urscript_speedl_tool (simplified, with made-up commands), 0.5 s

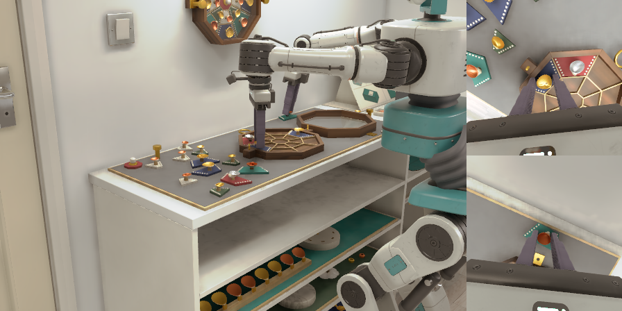R 204 511 2035, -18 98 9, 47 0 88, 29. L 77 501 1610, 1 100 0, -10 0 99, 39. Base. Camera 550, 0 32 95, 100 1 0

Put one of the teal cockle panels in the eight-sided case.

right: speedl(in_tool([0.002, -0.003, -0.015, 0.00, 0.00, 0.00]), a=5)
right: rq_move(208)
left: speedl(in_tool([0.027, -0.055, -0.048, -0.01, 0.00, -0.17]), a=5)
left: rq_move(177)
set_base([0.000, 0.000, 0.000])
